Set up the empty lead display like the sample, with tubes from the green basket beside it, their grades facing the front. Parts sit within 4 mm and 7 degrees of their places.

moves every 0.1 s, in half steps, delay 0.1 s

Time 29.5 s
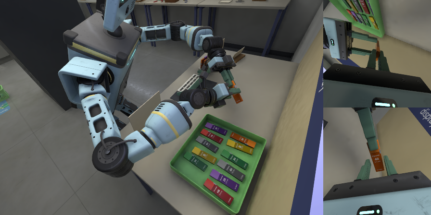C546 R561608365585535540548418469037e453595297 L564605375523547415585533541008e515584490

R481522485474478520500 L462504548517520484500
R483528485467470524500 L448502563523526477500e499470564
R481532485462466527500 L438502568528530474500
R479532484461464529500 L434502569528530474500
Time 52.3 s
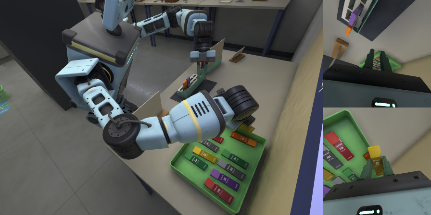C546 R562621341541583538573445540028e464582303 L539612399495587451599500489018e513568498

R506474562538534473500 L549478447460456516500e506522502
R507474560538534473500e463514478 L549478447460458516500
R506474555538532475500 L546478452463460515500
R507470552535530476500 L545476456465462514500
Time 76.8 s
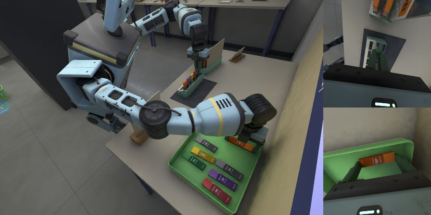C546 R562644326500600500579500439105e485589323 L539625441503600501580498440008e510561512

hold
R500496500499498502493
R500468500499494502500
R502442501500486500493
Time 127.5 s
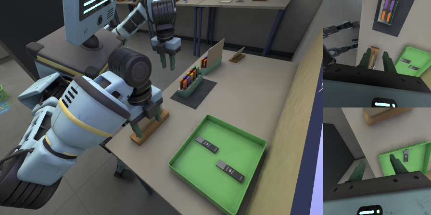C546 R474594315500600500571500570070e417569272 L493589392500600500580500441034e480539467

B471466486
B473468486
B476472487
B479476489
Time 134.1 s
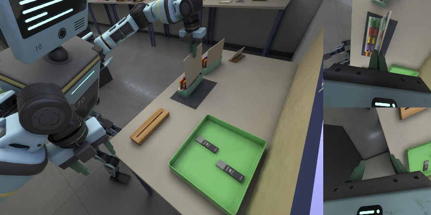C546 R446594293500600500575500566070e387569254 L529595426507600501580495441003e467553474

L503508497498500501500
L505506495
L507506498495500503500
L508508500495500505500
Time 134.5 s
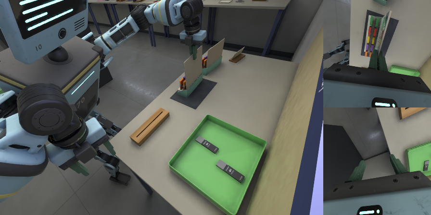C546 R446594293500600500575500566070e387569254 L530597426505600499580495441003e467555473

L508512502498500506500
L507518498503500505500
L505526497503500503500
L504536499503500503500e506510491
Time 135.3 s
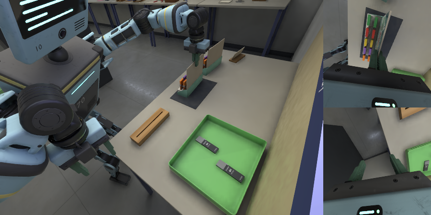C546 R446594293500600500575500566070e387569254 L532608425499600501581501441003e470560469

hold
L500502500
hold
hold
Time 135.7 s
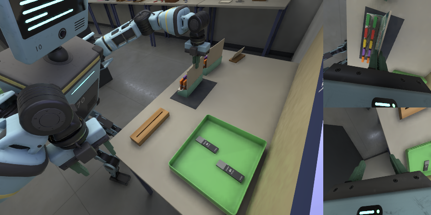C546 R446594293500600500575500566070e387569254 L532609425498600501581502441003e470560469

L502500501500500500516
hold
L500500500
hold
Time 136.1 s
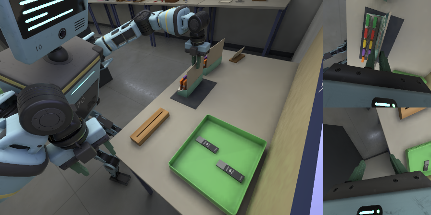C546 R446594293500600500575500566070e387569254 L532609425498600501581502441019e470560469

L500494500
L500468500
L499440504500500500540
L492428523500500500540
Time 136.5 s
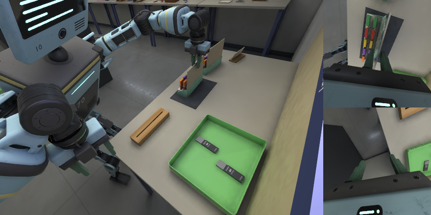C546 R446594293500600500575500566070e387569254 L532603426498600501581502441021e470558468

L486430544500500500540e483466526
L482438561501500498535e477468548
L480446567499500498500e475476555
L482456559e477484548
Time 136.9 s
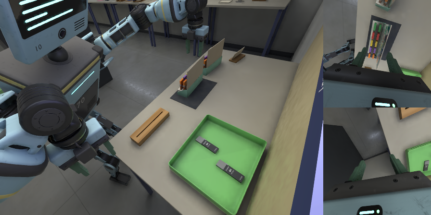C546 R446594293500600500575500566070e387569254 L529589437500600500581500441070e465551477

L486468546e483488533
L492482523500500500500
L498496508
hold
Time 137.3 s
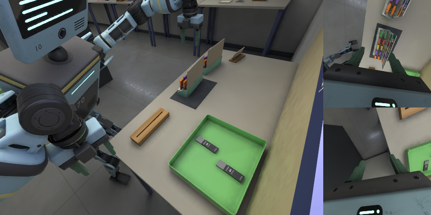C546 R446594293500600500575500566070e387569254 L526585443500600500581500441070e463550481

hold
hold
hold
hold
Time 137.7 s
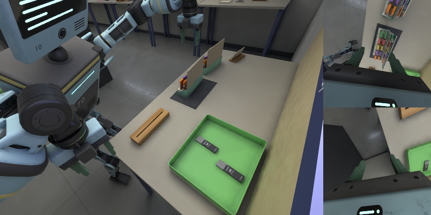C546 R446594293500600500575500566070e387569254 L527585443500600500581500441070e463550481

hold
hold
hold
hold
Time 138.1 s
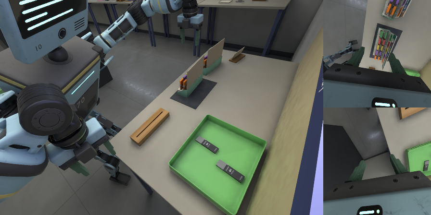C546 R446594293500600500575500566070e387569254 L527585443500600500581500441070e463550481

done
